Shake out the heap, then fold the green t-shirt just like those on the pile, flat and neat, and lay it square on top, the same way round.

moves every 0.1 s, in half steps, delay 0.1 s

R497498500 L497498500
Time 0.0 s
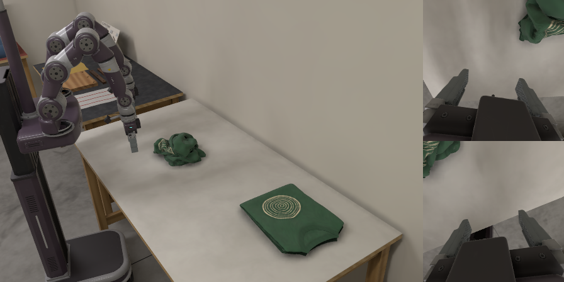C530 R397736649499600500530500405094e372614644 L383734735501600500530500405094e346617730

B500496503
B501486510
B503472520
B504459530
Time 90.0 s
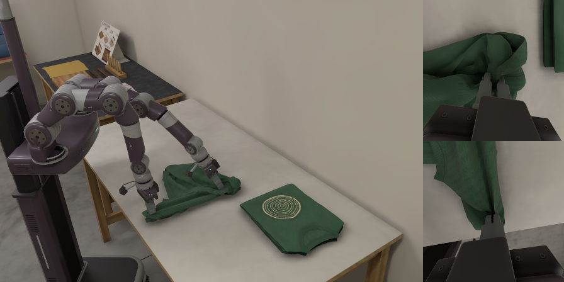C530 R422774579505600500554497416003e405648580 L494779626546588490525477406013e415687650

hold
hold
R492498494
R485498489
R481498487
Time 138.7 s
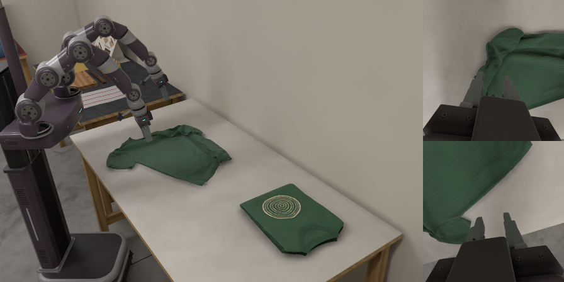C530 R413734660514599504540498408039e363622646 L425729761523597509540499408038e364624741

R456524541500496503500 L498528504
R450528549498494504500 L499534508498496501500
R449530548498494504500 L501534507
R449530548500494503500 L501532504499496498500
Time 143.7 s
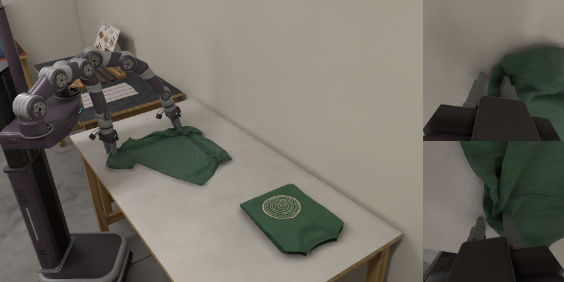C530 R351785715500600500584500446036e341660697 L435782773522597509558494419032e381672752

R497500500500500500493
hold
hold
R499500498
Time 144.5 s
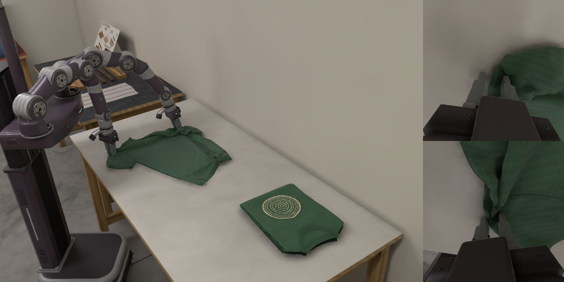C530 R351786715500600500584500446022e341661698 L435782773522597509558494419032e381672752

hold
R499502498
hold
R499502498
hold
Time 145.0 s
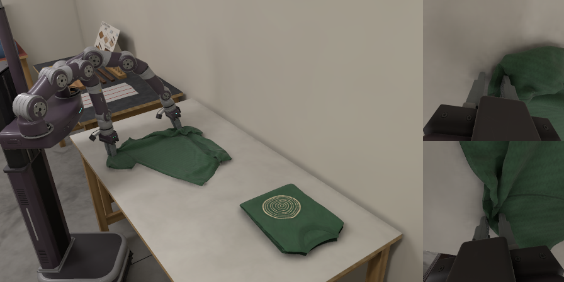C530 R351786715500600500584500446022e341661698 L435782773522597509558494419032e381672752

hold
hold
R499502498
hold
hold
R499500498
hold
hold
hold
R499502498
hold
hold
R499500498
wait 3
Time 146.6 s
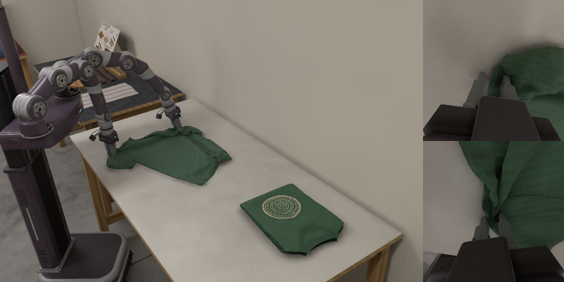C530 R351786715500600500584500446022e341661698 L435782773522597509558494419032e381673752

hold
R499502498
hold
hold
R499500498
hold
hold
hold
R497502497
hold
hold
R499500498
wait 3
R499502498
hold
hold
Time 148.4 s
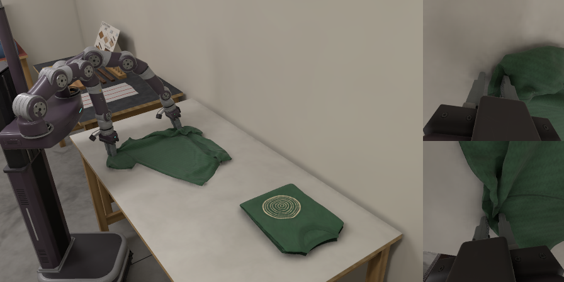C530 R351786715500600500584500446022e341661698 L435782773522597509558494419032e381672752

hold
R497500497
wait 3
R499502498
hold
R499500498500500500493
hold
hold
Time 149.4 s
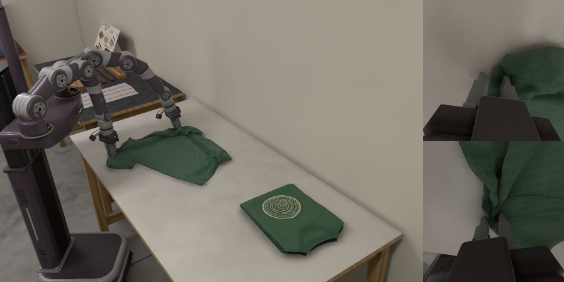C530 R351786715500600500584500446015e341661698 L435782773522597509558494419032e381672752

R497502497500500500497
hold
R497500497
R496500498501498502497
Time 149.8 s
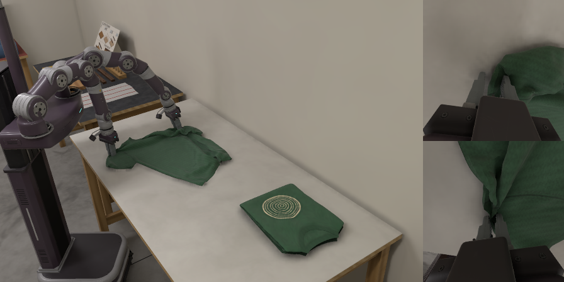C530 R351786715500600500584500446012e341661698 L435782773522597509558494419032e381672752

R497502500501498502497
R499502498500500500497
R499500498
hold
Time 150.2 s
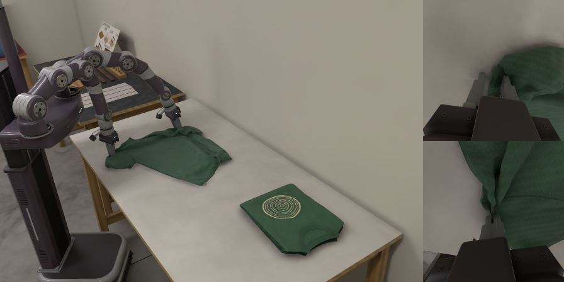C530 R351786715500600500584500447003e341661698 L435782773522597509558494419032e381672752

hold
hold
hold
R497502497
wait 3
R497500497
hold
hold
R499502498
hold
hold
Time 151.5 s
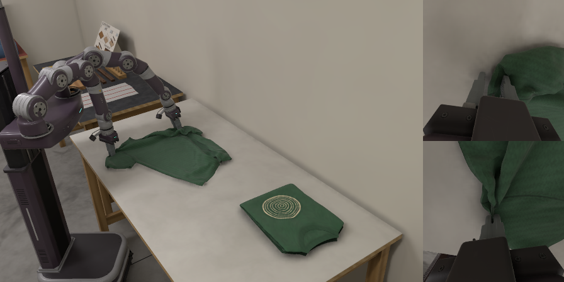C530 R351786715500600500584500447003e342661698 L435782773522597509558494419032e381672752

hold
R497500497
hold
hold
hold
R499502498
hold
hold
R499500498
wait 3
R497502497
hold
R499500498
hold
hold
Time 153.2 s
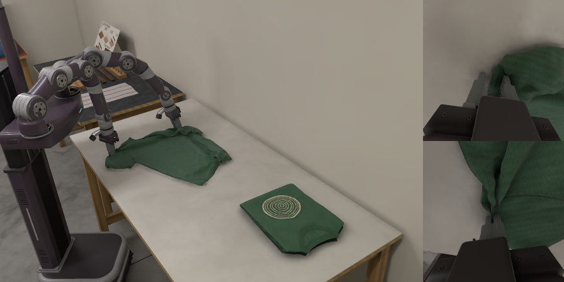C530 R351786715500600500584500447003e342661698 L435782773522597509558494419032e381672752

hold
hold
hold
R497502497
hold
hold
R499500498
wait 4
R497502497
hold
hold
R499500498
hold
hold
hold
R499502498
hold
hold
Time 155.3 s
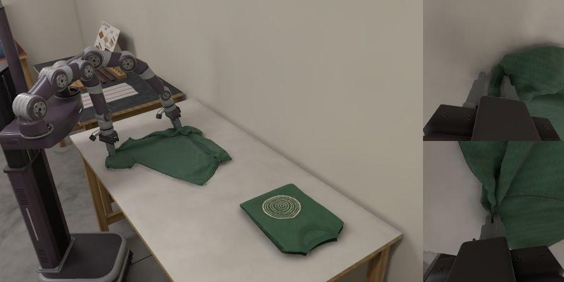C530 R351786715500600500584500447003e342662698 L435782773522597509558494419032e381672752

hold
R497500497
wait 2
L497496497500500500491
hold
L499498498
hold
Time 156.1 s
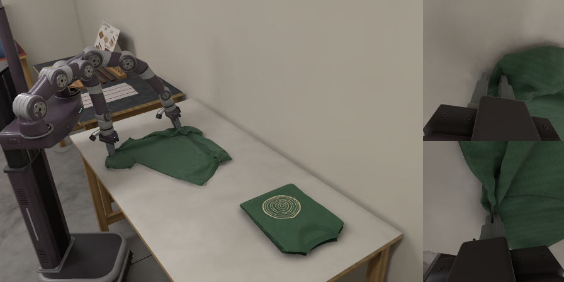C530 R351786715500600500585500447003e341661698 L435782773522597509558494419023e381672752

hold
L499496498500500500492
hold
hold
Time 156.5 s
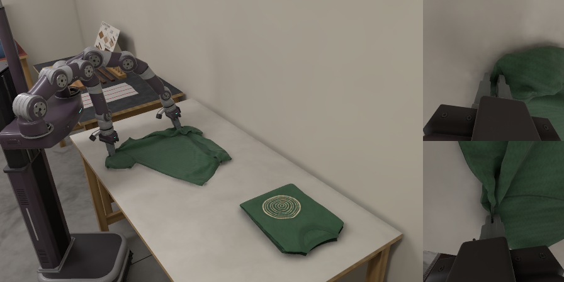C530 R351786715500600500585500447003e341661698 L435782773522597509558494419015e381672752

L497498497500500500494
hold
L499498498502500499497
hold
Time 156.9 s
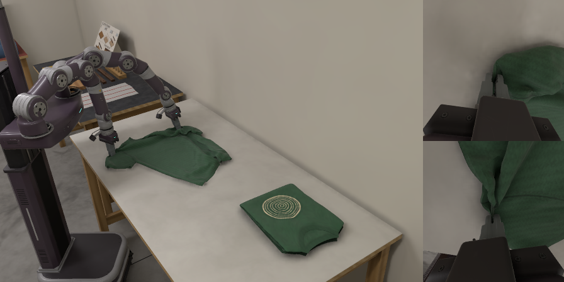C530 R351786715500600500585500447003e341661698 L435782773522597509558494419004e381672752

L497498500500500500505
hold
hold
hold
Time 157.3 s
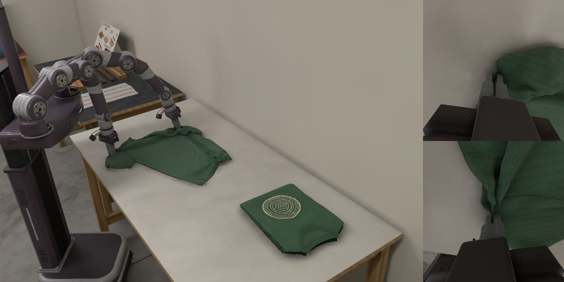C530 R351786715500600500585500447003e341661698 L435782773522597509558494419007e381672752

L497496497500500500495
hold
hold
L499498498
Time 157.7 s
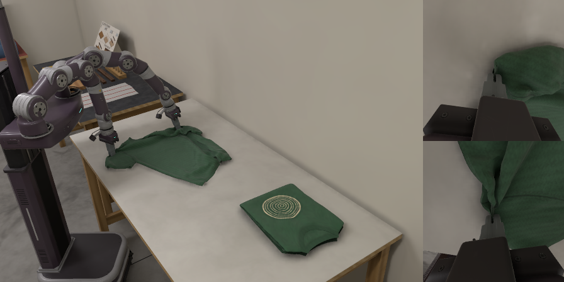C530 R351786715500600500585500447003e341661698 L435782773522597509558494419003e381672752

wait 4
R499496498 L499494498
R499486498e500488500 L499482498e500488500
R499470498e500472500 L499466498e500472500
R497454500e500458500 L499452498e500458500
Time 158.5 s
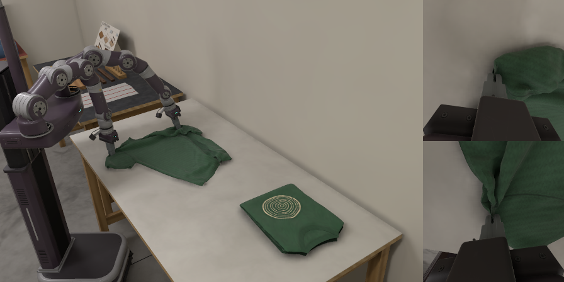C530 R351783715500600500585500447003e341658697 L435778773522597509558494419003e381669752

R496448498e500450500 L497448497e500452500
R497450497e500454500 L497450497e500454500
R499456498e500460500 L497456497e500462500
R499462498e500464500 L497462500e500466500
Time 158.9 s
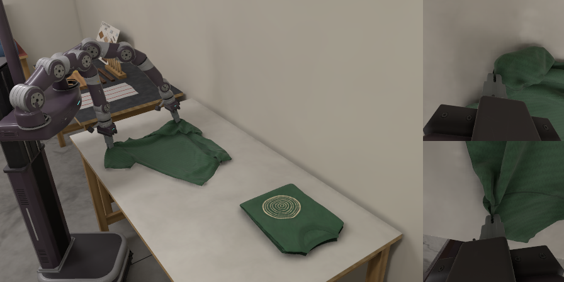C530 R351772715500600500584500447003e341648697 L435768773522597509558494419003e381659752

R499464498e500466500 L497462500e501466502
R497464497e500466500 L499462498e500466500
R497464497e501468502 L499462498e500468500
R497466497e501468502 L499464498e500470500
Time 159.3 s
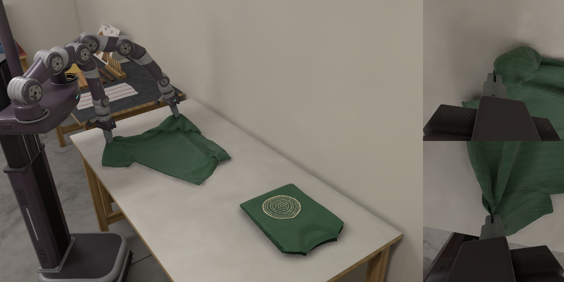C530 R351765715500600500585500447003e341640697 L435760773522597509558494419003e381651752

R499474498e501474504 L497472497e501476502
R499486498e501488502 L497486497
Re500498500 Le501498502
Re500500500 Le501502502
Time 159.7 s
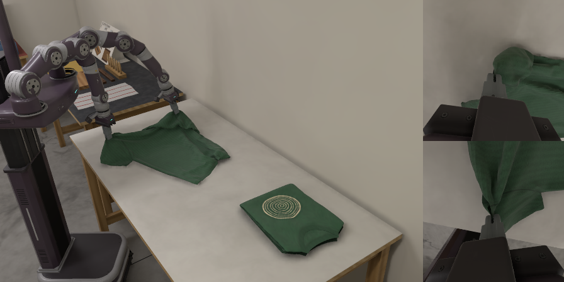C530 R351762715500600500585500447003e342637698 L435757773522597509558494419003e381648752

hold
hold
hold
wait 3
R507470483502504499500 L508470482502504499500
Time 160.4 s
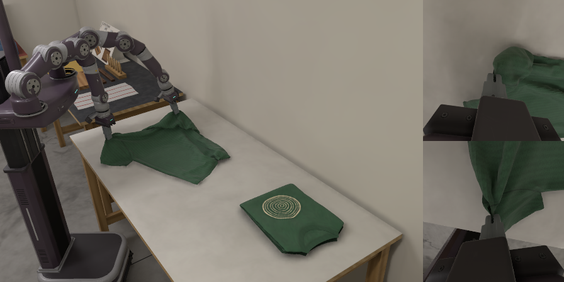C530 R351761715500600500585500447003e342637698 L435757773522597509558494419003e381647752

R514442467502508499500 L517444464500508497500
R518430460502510499500 L521430455500510497500
R517430459502508499500 L523432453502510499500
R517430461500508500500 L524432458502510499500
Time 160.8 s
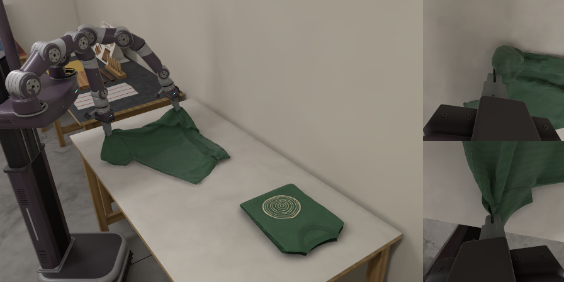C530 R354748707501600502581500442003e344623691 L440744765524597509552494415003e381637746

R517432461500510500500 L523434459499512498500
R518432460499510498500 L523434459499512498500
R518432460500508497500 L521434458500510497500
R518432460502508499500 L523434456500510497500
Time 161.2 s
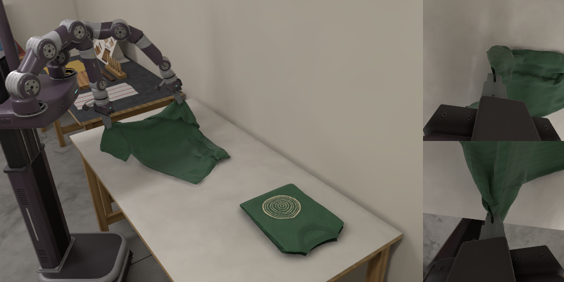C530 R358735700502600502577500437003e345609682 L445732757526596507546494411003e381627741

R518432460500510500500 L523434456500510497500
R520432459500510497500 L524432458500508494500
R520432459503508495500 L524434458501508492500
R520434459503508495500 L524434458499508487500
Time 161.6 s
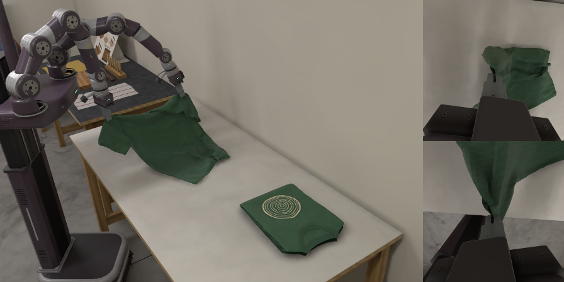C530 R363721692504600504573500432003e344596671 L450718748530595505540493409003e379618735

R520434459502508493500 L523434456501508486500
R520434459502508493500 L526432456501506486500
R521434458503508492500 L526432456499506487500
R521434458503508492500 L524432458499508487500
